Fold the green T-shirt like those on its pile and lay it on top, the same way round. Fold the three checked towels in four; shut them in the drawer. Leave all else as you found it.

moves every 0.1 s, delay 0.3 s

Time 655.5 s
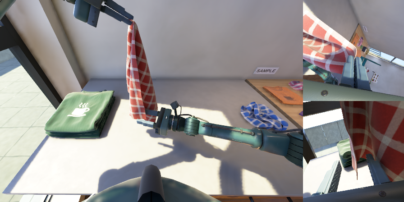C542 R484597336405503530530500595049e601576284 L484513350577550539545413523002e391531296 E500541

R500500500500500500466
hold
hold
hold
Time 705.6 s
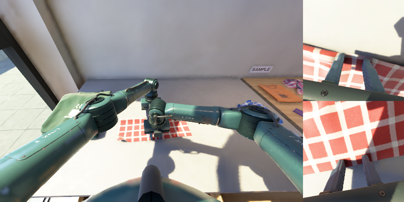C542 R502633330499600505600500509033e574570302 L499633361501599484600500508035e461563306 E500541

hold
R500504500499500500493 L500504499499500500493
hold
hold
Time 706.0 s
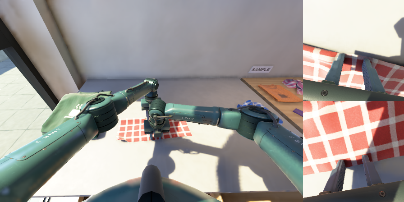C542 R502634330499600506600500509036e574570302 L499633361501599485600500508035e461563307 E500541

R500503500500500500500 L500503500
R500503500500500500494 L500503500500499500494
hold
L500504499
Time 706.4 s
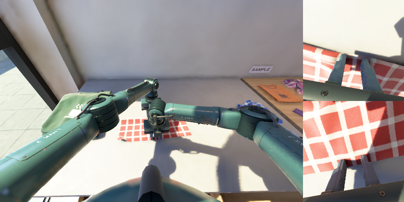C542 R502634330499600505600500509029e574570302 L499633361501599484600500508029e462563307 E500541

hold
R501504500500500500493 L500504499499500499493
hold
R500503499499500500500 L499503500500500500500
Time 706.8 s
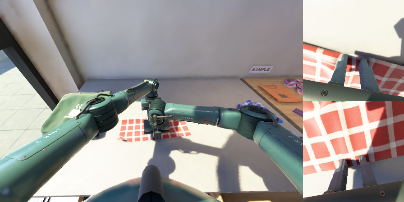C542 R502633330499600505600500509024e574570302 L500633361501599485600500509023e461563307 E500541

hold
R500504499499500500494 L500504499500500500494
hold
R500503500500500500495 L500504500499500500496
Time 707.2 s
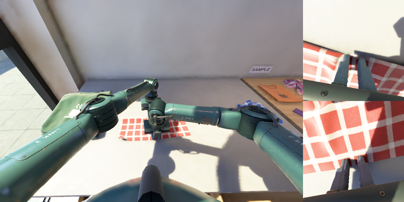C542 R502633330500600505600500509017e574570302 L500633361501599485600500509017e460563307 E500541

hold
R500504500499500500503
hold
R500503499499500500495 L500503499500500500495
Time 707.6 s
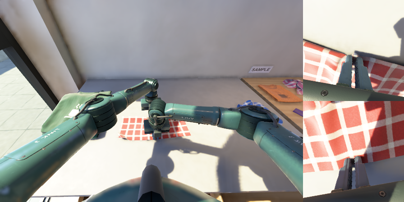C542 R502633330500600506600500509005e574570302 L500633361501599484600500509006e462563307 E500541

hold
R500504500500500500500
L500504499
R500503500
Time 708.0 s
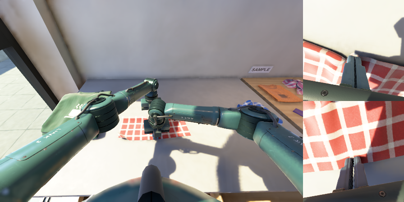C542 R502633330500600505600500509000e574570302 L499633361501599485600500509000e460563307 E500541

hold
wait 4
R500497500500500500510 L500497500499500499510
R500491499499500500515 L500491500499500499515
R499486500 L500486500
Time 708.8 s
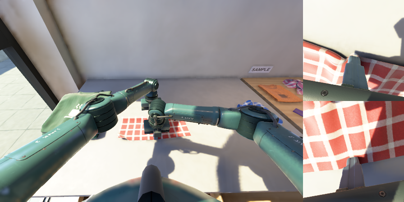C542 R502633330500600505600500508000e574570302 L500633361501599485600500509000e461563307 E500541

R499485500500500500520 L500485499500500500518
R499487500 L499487500
R499490500500500500517 L499489501500500500517
R499491500 L499491501
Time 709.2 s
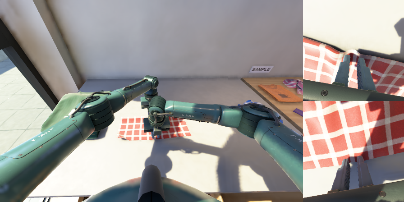C542 R502629330500600505600500508024e574568303 L499629360502599484600500509024e457562308 E500541

R498492500500500500517 L498492500500500500517
R497493500 L497494499
R496495500500500500514 L497495500500500500514
R496497500 L497497500
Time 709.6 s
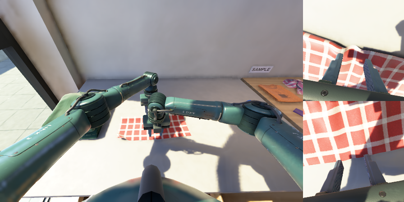C542 R502625330500600505600500508045e574567303 L499625361502599484600500509045e455561309 E500541

R497499500500500500505 L497498500499500500505
R498499500 L497499500
hold
hold
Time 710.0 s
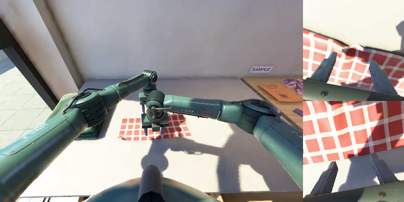C542 R500623330500600505600500509068e573566304 L498623361502599484600500509068e452560309 E500541

hold
hold
hold
L500500499
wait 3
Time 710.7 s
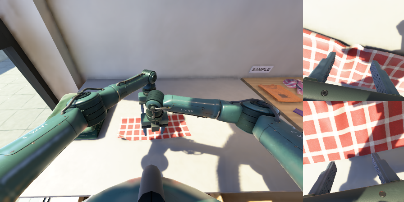C542 R500623330500600505600500508068e572566304 L497623360502599484600500509068e452560309 E500541

R500504500 L500504500501500500500
R501508500500500500504 L501508500501500500504
R502513500 L502514500501501500500
R502516500501501500504 L504517500501501500506
R502517500 L504517500
